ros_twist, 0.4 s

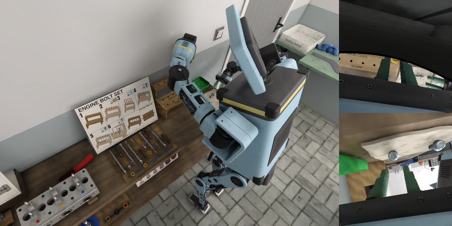R 363 -285 55, -6 90 -42, -100 -6 1, 32. L 541 -85 228, 10 -1 -99, -11 -99 0, 20. Base. Camera -86 753 1002, 42 -50 -76, -71 -70 7

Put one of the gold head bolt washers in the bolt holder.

right_twist: {linear: {x: 0.000, y: 0.000, z: 0.000}, angular: {x: 0.00, y: 0.00, z: 0.00}}
right_gripper: {position: 0.032}
left_twist: {linear: {x: 0.005, y: 0.002, z: -0.028}, angular: {x: 0.00, y: 0.00, z: 0.00}}
left_gripper: {position: 0.000}
cmd_vel: {linear: {x: 0.000, y: 0.000}, angular: {z: 0.000}}
